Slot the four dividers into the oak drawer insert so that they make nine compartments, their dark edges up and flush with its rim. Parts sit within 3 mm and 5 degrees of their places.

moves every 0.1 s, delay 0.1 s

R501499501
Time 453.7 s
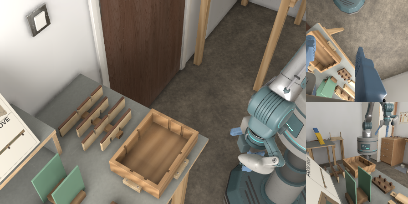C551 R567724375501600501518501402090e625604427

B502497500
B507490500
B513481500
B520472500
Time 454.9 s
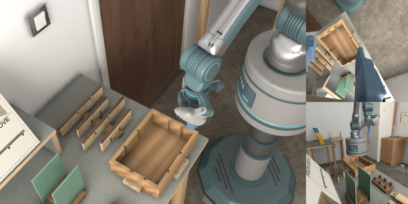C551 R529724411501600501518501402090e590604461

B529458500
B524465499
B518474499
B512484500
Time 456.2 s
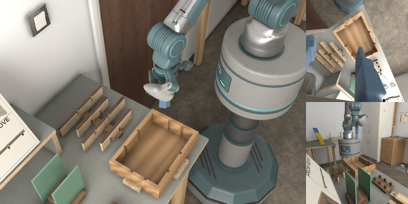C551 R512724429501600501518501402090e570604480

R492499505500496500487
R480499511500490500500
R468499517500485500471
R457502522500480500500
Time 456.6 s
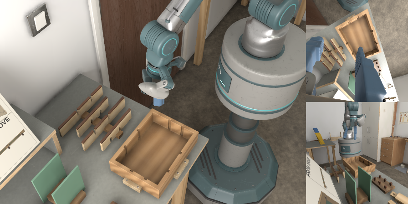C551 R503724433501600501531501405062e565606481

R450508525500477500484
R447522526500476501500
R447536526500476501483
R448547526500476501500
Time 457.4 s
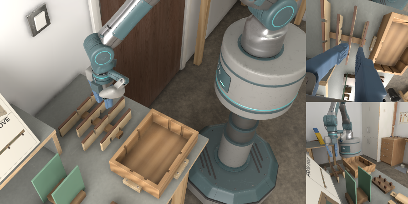C551 R463755451502600501581499442022e534629481

R494543504499496502500
R500528501
R501514500
R501504500
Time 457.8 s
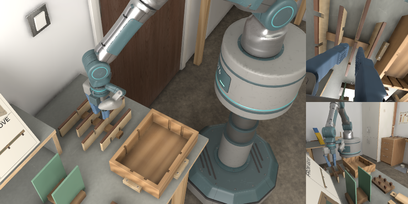C551 R460771453501600500584499446022e525641480

hold
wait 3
R502498501
hold
R502498501
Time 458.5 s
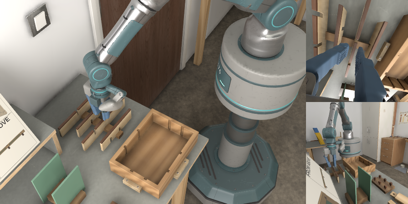C551 R460772453501600500584499446022e525642479

R501498501
hold
hold
R501505500
R500511499501501500500
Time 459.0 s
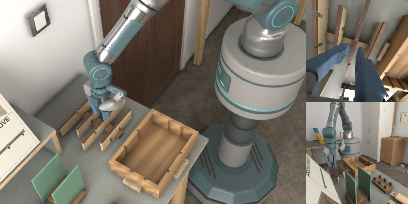C551 R460772453501600500584499446022e525641479

R500516499
R500517500500500500500
R499515502
R498511503
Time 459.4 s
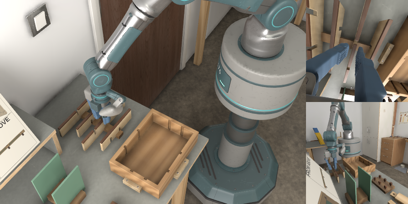C551 R460779452501600501584499446022e522648478

R499506503
R500503502
hold
hold
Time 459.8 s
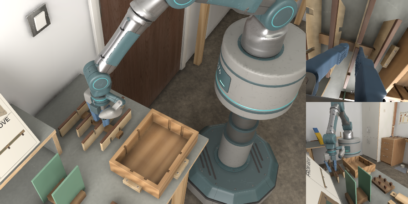C551 R459782453501600501584499446022e521649478

R500498501500500500478
hold
hold
hold
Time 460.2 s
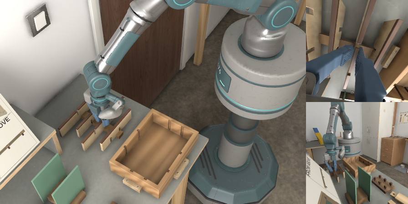C551 R459782453501600501584499446008e521649478

hold
hold
R501492501
R501484501
R501472501
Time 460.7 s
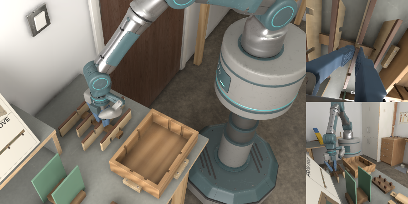C551 R459782453501600501584499446008e521649478

R502463500
R504460499
R507464497
R516476491
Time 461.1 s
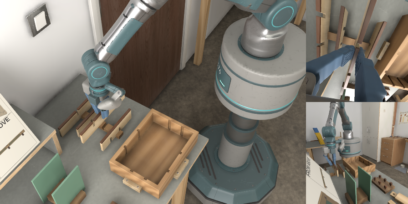C551 R460766452501600501584500446008e528637480

R527488484
R538496476
R546498471
R550499469
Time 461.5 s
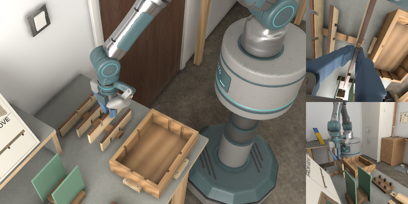C551 R473761444501600501584500446008e536630475

R551498468499500499500
R551498468
R550499469
R549499470
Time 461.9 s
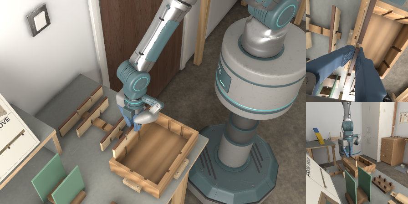C551 R495761430501600501584500446008e547625466

R546499472499500499500
R536502477
R525505485
R514506493
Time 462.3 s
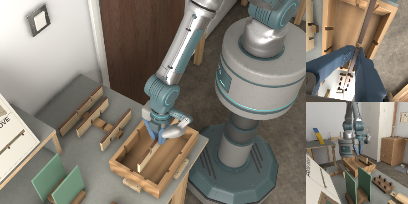C551 R511762419501600501584500446008e554623461

R506504498
R502501500
hold
hold
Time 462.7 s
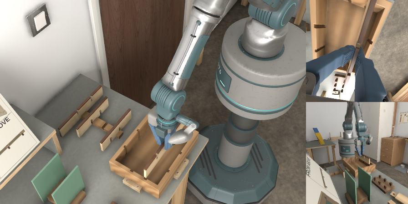C551 R515764417502600500584499446008e555624459

R501501502
R500505502
R500506502499499500500
R500505501
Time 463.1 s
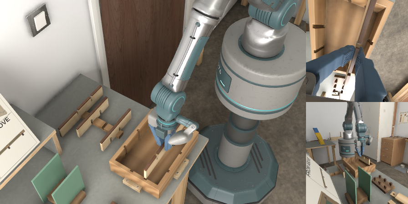C551 R515766417502600500584499446008e554625459

R501506501
R501509501
R501513501
R501517501
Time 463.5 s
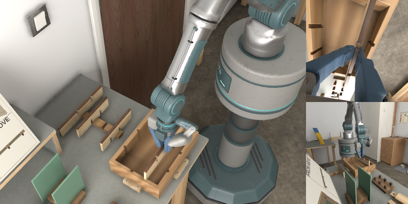C551 R515771417501600499584498446008e552628457

R500521500501500500500
R500521499
R500521500
R501520501
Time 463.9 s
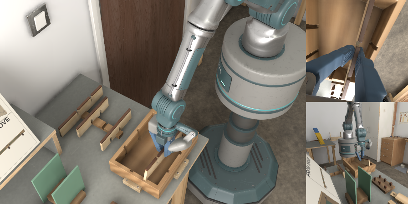C551 R515777417501600500584499446008e550632454

R502515502
R502512502
hold
hold
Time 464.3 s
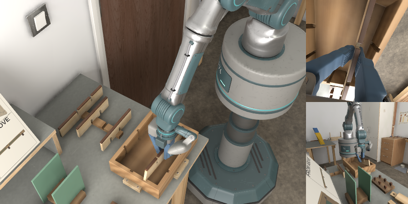C551 R515779417501600500584499446008e549634453

hold
R502505503501500499500
R502501503503500498500
R502496504506500496500
R503490504508500495500
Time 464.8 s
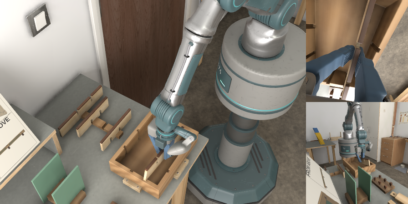C551 R515779417502600502584499446008e549634453

R503485505509500494500
R502485504509500495500
R501488503508500496500
R501491502505500497500
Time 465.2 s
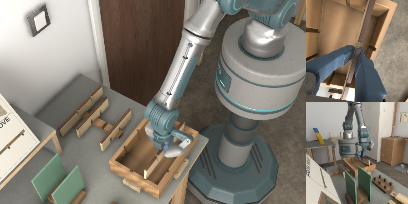C551 R515774418511598517584500446008e549635452

R501494502503500498500
hold
R501499501
hold
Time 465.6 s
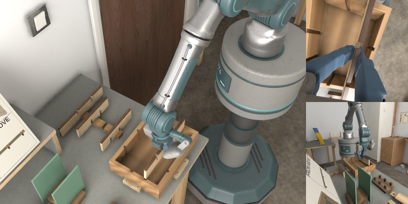C551 R516773419513597519584500446008e549636451

hold
hold
R501500500501500499500
R501502500
R500504500501500499500
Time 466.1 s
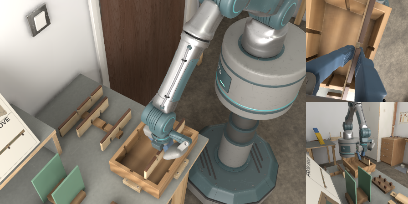C551 R516773418514597520584499446008e549637451

R500506501501500499500
R501511501
R501515501
R501517501
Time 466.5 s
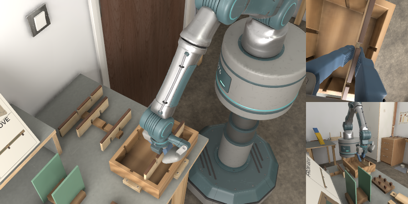C551 R516779418515596522584499446008e547641448

R501518501
R501514501
R501509501
R500505500
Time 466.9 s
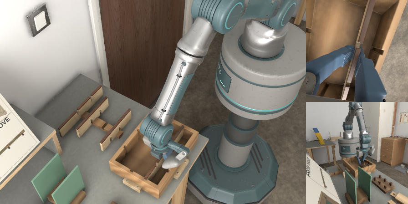C551 R516785418515597522584499446008e545646447

R501503501
R501501501
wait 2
R501501501499500500510
R501501501499500500507
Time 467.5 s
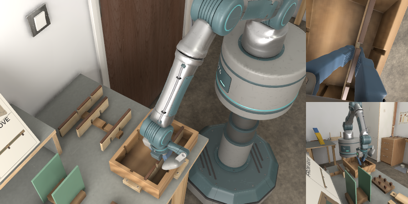C551 R516786418515596522584499446008e545647446

hold
hold
hold
hold
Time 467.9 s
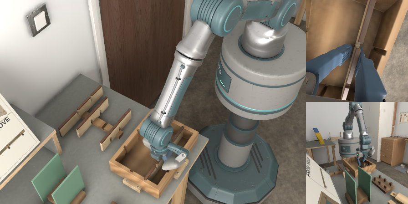C551 R516787418515597521584499446015e545647446

hold
hold
R501492501
R502484500
R502472500
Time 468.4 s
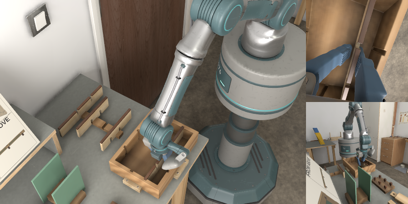C551 R516785418515597521584499446015e546645447

R501464501
R500462502
R499467503
R494478506500500500500
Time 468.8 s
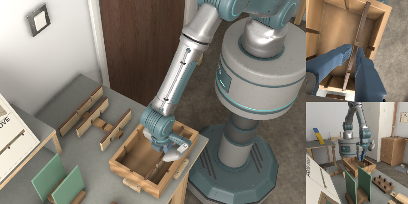C551 R516772418515597521584499446015e549637451

R487490510500500501500
R476497516499500501500
R468499521497500502503
R459499527496500502503
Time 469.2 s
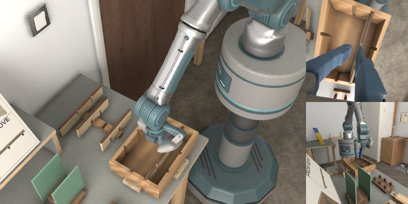C551 R510767422514597520584499446015e547634455

R454498531497500503500
R450499533497500503500
R449499533496500503500
R448499534496500504500
